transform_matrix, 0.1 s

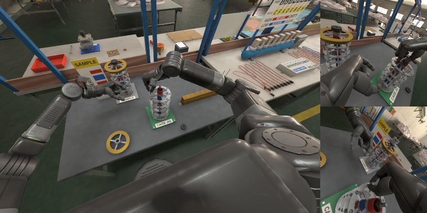R 470 -123 257, 5 3 -100, 82 57 6, 0, tips 16 37 125, 17 53 126, 6 44 66, -10 42 59, -22 40 53. L 499 15 242, -41 -71 -58, -87 50 0, 29, tips 15 -16 125, 15 -76 125, 6 -44 74, -10 -40 66, -21 -39 60. Base. Head -21 54. Camera 66 -27 685, 53 -21 -82, -36 -93 0
right matrix: -0.575 0.817 0.045 0.470 0.818 0.574 0.032 -0.123 0.000 0.055 -0.998 0.257; gripper: 0.000; thumb: 0.016 0.037 0.125; index: 0.017 0.053 0.126; middle: 0.006 0.044 0.066; ring: -0.010 0.042 0.059; little: -0.022 0.040 0.053
left matrix: -0.285 -0.868 -0.407 0.499 -0.501 0.497 -0.709 0.015 0.817 0.002 -0.576 0.242; gripper: 0.029; thumb: 0.015 -0.016 0.125; index: 0.015 -0.076 0.125; middle: 0.006 -0.044 0.074; ring: -0.010 -0.040 0.066; little: -0.021 -0.039 0.060
base: 0.000 0.000 0.000
head: -0.367 0.949

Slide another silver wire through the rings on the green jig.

right matrix: -0.574 0.818 0.045 0.469 0.819 0.573 0.032 -0.123 0.000 0.055 -0.998 0.255; thumb: 0.017 0.043 0.123; index: 0.018 0.047 0.125; ring: -0.010 0.041 0.060; little: -0.021 0.040 0.054
left matrix: -0.285 -0.868 -0.407 0.499 -0.501 0.497 -0.708 0.015 0.817 0.002 -0.577 0.242; ring: -0.010 -0.040 0.065
